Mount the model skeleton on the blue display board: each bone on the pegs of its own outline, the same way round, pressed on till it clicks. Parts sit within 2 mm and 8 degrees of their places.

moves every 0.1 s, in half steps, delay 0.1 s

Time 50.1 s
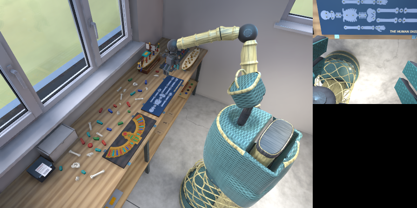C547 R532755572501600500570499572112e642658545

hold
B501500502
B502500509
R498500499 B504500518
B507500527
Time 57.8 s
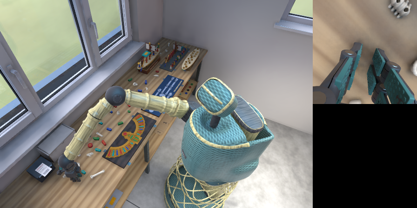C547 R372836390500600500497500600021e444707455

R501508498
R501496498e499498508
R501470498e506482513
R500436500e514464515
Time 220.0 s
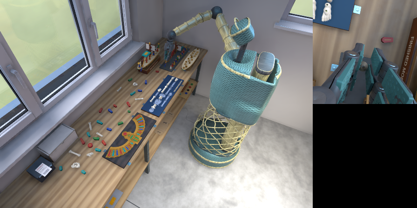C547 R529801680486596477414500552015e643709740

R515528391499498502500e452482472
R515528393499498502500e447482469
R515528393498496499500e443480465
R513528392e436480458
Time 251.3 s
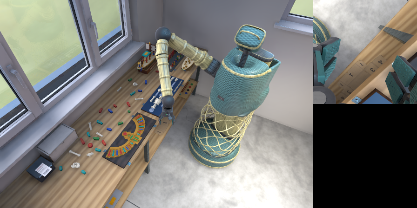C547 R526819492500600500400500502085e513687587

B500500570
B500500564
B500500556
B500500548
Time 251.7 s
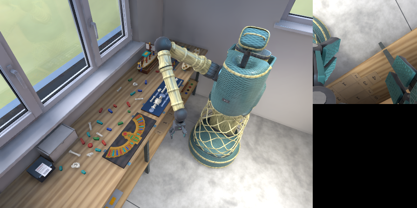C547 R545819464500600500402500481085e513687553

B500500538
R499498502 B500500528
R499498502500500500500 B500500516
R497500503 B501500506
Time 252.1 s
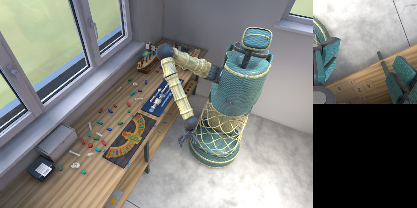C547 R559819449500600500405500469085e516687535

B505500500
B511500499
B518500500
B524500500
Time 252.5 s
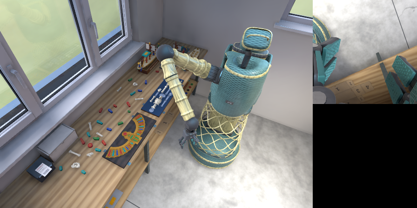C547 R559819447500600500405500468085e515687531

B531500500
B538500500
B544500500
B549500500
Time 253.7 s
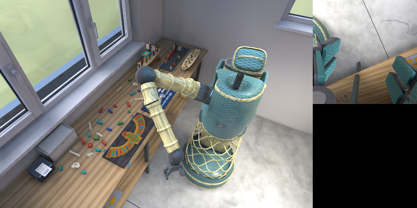C547 R529819388500600500405500467085e485687472

B572500501
B571500501
B570500501
B568500501
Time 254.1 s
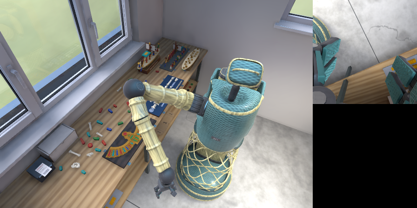C547 R515819360500600500406500467085e471687444

B564500501
B561500501
B557500501
B553500500
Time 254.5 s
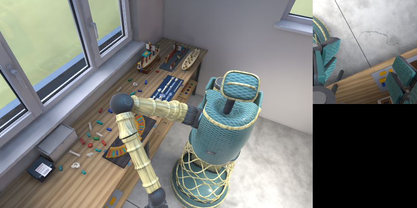C547 R503819334500600500406500467085e458687418

B547500500
B541500501
B536500501
B529500500
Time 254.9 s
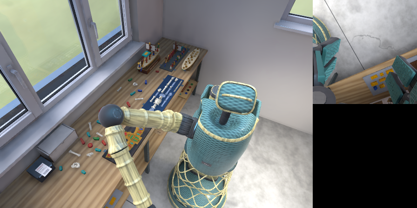C547 R493819315500600500406500467085e449687399

B522500500
B516500500
B509500500
B503500498
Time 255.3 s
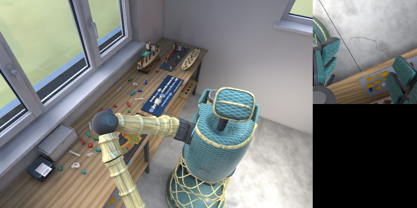C547 R489819306500600500406500467085e444687390

B500500491
B499500481
B499500470
R499500502 B500500460
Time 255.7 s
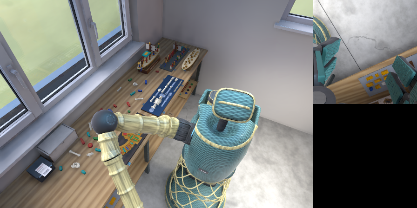C547 R485819308500600500405500469085e443687393

B500500451
R499498502 B500500442
R499498502 B500500435
B500500430
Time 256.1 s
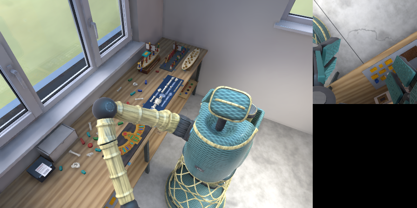C547 R469819326500600500401500483085e439687416

R499500502 B500500425
B500500422
B500500420
B500500421
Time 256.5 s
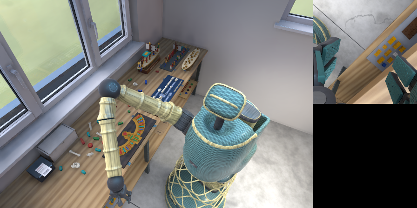C547 R450819357500600500400500506085e441687452

B500500422
B500500425
B500500429
B500500435
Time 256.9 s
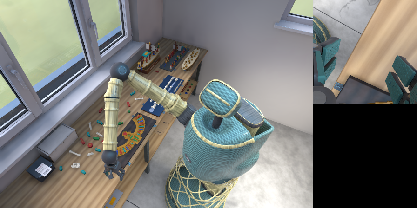C547 R437819393500600500404500529085e451687488

B500500442
R501500496 B500500450
B500500459
B500500468
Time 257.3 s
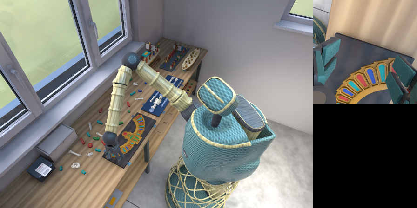C547 R434819422500600500411500545085e464687512

B500500479
R501500498 B500500490
R499500496
hold
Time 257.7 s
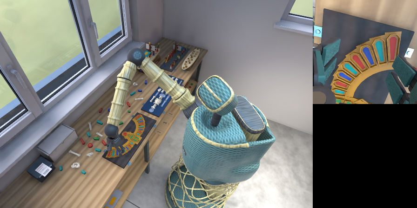C547 R434819433500600500414500552085e470687521

R501498498
hold
hold
hold
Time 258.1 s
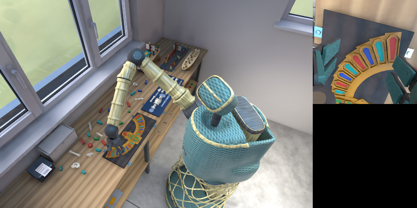C547 R434819433500600500414500551085e470687521

R481500500500510500500
R462500499500522500500
R448500498500530500500
R439500499500534500500e487508483
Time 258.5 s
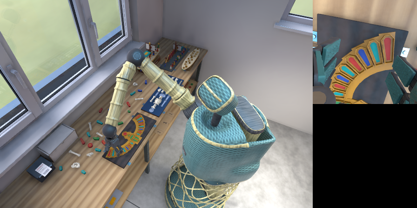C547 R430819433500600500419500558085e469687519

R434498500500536500500e485512484
R432500499500538500500e486510480
R434500500500538500500e485508476
R435500498499538502500e485508476
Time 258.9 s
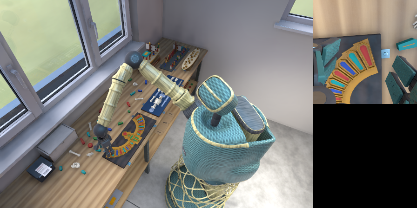C547 R416819433501600500437500578085e466690515

R435498498499536502500e484508473
R434500500500536500500e485510471
R434500500500538500500e485512471
R435500498501538503500e483514471
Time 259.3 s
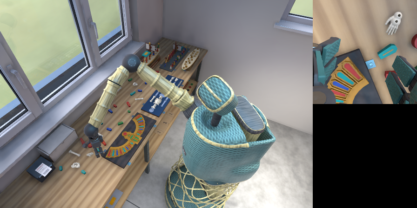C547 R401819433501600500461500592085e462692510

R435498498501536503500
R434500500500536500500
R434500500500538500500
R434500500499538502500
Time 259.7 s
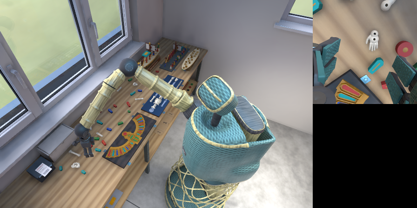C547 R387819433501600500489500599085e458695503

R435498498499536502500e481522470
R437502499500536500500e479528469
R439508499500536500500e480528467
R448514498501532503500e481526470
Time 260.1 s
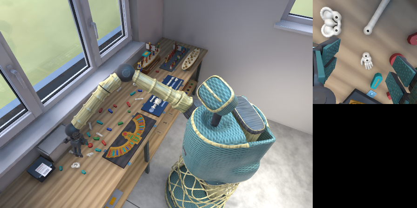C547 R372819433501600500517500598085e454700496

R462514499501522503500e485522478
R477514500499512502500
R489508500499506502500
hold
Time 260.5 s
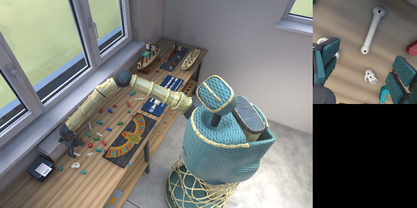C547 R363822433500600500535500594085e451705491

R501498498
hold
R497502501500500500475
R485512507
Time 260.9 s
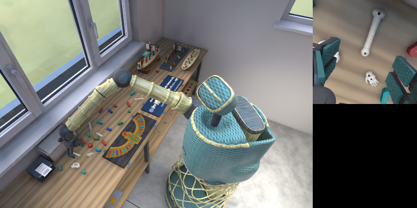C547 R363823433500600500535500594085e450706491

R470520513500502500460
R463530514500502500461
R466536513500502500480
R480538508
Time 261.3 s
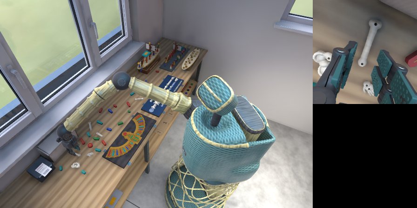C547 R358827435500600500536500593033e448711490

R495538502
R502532501
R502524501
R500514500e497510501
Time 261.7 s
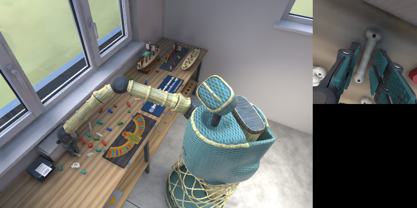C547 R355835436500600500537500593027e445717488

R501508498e499508504
hold
hold
R500506500500500500487
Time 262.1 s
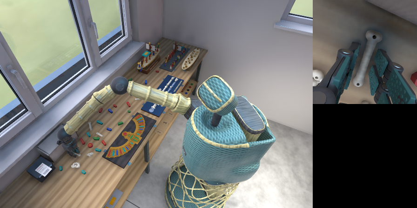C547 R355836436500600500537500593027e445718488

hold
hold
hold
R501498498
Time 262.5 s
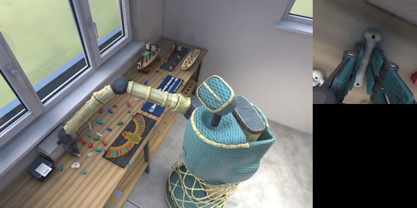C547 R355837436500600501537499593017e445718488

R501486498500500500497
R500464500
R502442501
R503448499
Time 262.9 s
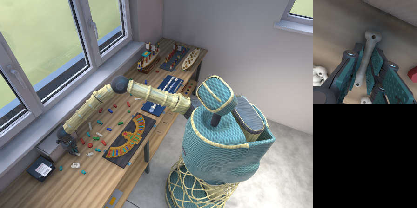C547 R355832436500600501537499593016e446716488

R501474498
hold
hold
R500498500
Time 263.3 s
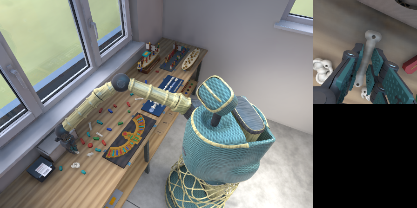C547 R355827436500600501537499593016e447712489

hold
R502498501
R501498503
hold
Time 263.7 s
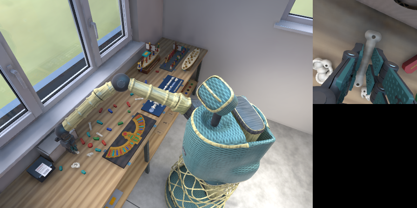C547 R355827436500600501537499593016e447712489

hold
hold
R501482498e505494510
R500460500499500502500
R500432500
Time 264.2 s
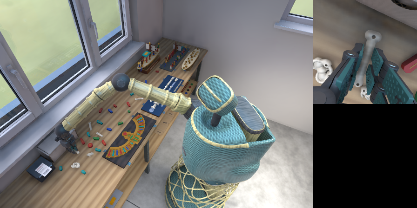C547 R355825436500600501537499593016e448712490

R504416499500502500500
R521420505500508500500
R541440515500516500500e532444528
R567476526501522498500e537444539
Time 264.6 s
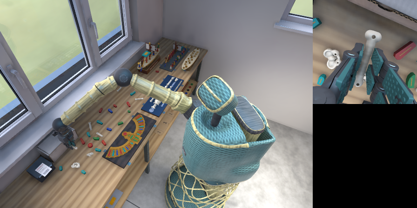C547 R357810437499600500539500592016e452702492

R584508532501528498500e541444540
R594522534501530498500e542446536
R596522534500528500500e544448533
R596522534498528499500
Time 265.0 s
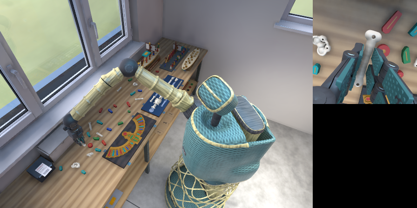C547 R374809443499600500556500583016e461690500

R596524534499530497500
R596524534501530498500e540456512
R594524534501528498500e539458510
R592522535501526498500e537460505
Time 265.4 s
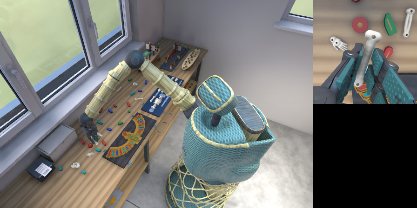C547 R395814451499600500573501568016e471679505

R584520532501526498500e534464499
R566516523501520498500e526474499
R543510515501512498500
R521504507
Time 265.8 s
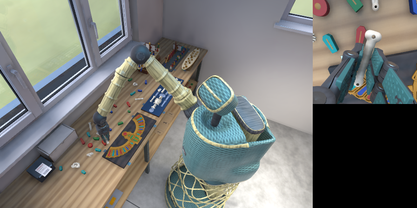C547 R412818458499600500584501554016e478671505

R506500500
hold
R500500500
hold
hold
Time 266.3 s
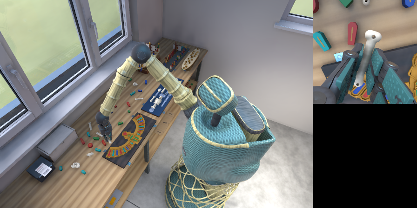C547 R415819459500600500585500552016e479670505

R501500498
R501502498
hold
hold
R500498500
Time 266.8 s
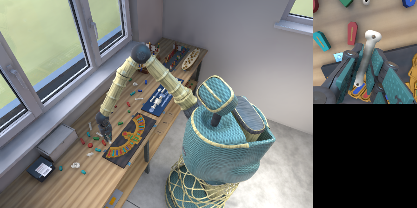C547 R415819459500600500585500552016e479670505

hold
B500500498
B500500491
B500500482
B500500473
R501500503 B500500464
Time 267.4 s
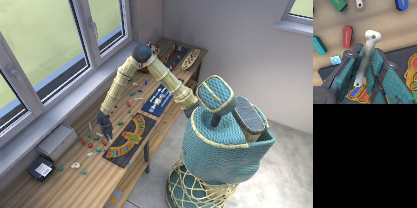C547 R416819463500600500587500550016e481670508

B500500455
B500500448
R501498503 B500500441
B500500434
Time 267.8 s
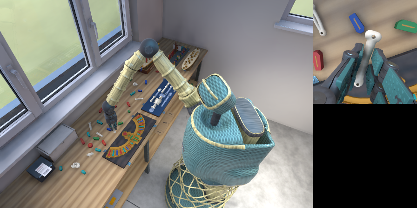C547 R422819487500600500592500538016e493670522

B500500429
B500500425
B500500422
B500500420
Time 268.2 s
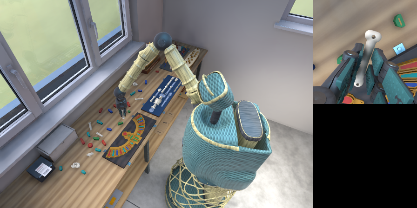C547 R439819522500600500598500518016e515670542

B500500419
B500500418
B500500419
B500500422
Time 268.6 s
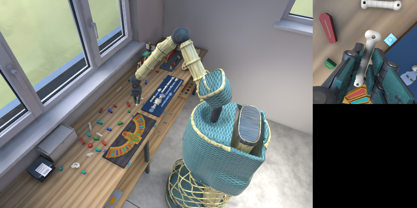C547 R466819558500600500600500493016e545670559

B500500425
B500500430
B500500435
B500500442
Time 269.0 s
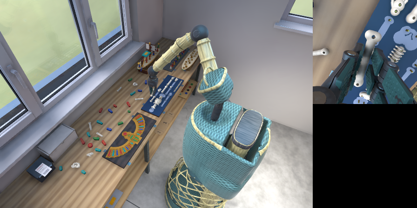C547 R499819584500600500596500471016e577670567

B500500449
B500500456
B500500464
R498500499 B500500473
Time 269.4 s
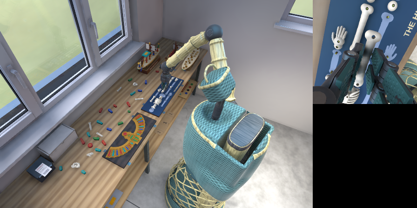C547 R526819597500600500590500456016e599670568

R496500499 B500500483
R494500498 B500500492
hold
hold
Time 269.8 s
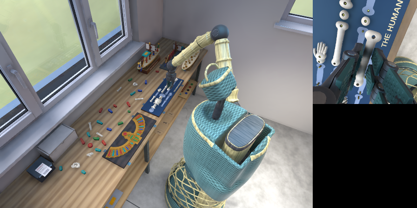C547 R535819601500600500587500451016e607670568

hold
R497508497
R493518495
R495524496
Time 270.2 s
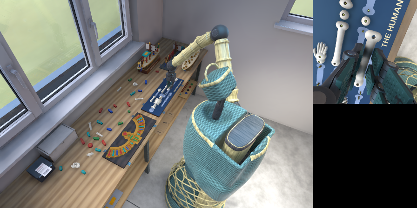C547 R535820601500600500587500451016e606671568

R498522499
R500516500
R500510500
hold
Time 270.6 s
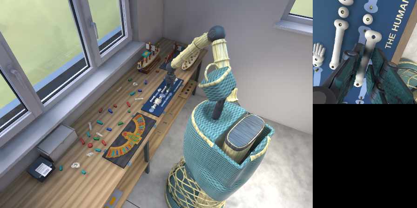C547 R534825600500600500587500451016e602673569

hold
hold
R490502505499496502500
R480504508499494502500
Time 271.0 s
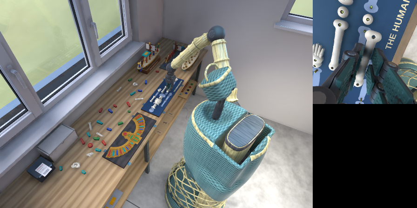C547 R534825601500600500587500451016e602673569

R485510505
R496516501
R500516500e495510509
R500516500e495510509
